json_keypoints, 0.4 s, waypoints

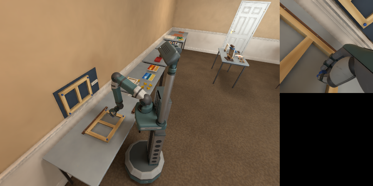R 411 -208 93, 0 0 -100, 84 -54 0, 8, tips 15 35 124, 21 58 125, 5 59 125. Base. Camera 206 870 1268, -8 -79 -61, -100 7 4
{"arm": {"points": [411.3, -207.6, 212.6, 398.8, -200.1, 92.6, 422.8, -215.4, 92.5], "thumb": [15.4, 35.0, 124.0], "index": [21.1, 58.0, 124.8], "middle": [4.6, 58.9, 124.9]}, "base": [0.0, 0.0, 0.000]}

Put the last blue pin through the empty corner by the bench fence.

{"arm": {"points": [557.7, -119.0, 211.7, 548.5, -116.1, 91.7, 567.8, -121.3, 91.7], "thumb": [17.4, 54.6, 116.9], "index": [20.2, 46.2, 119.9], "middle": [4.9, 51.7, 121.8]}}
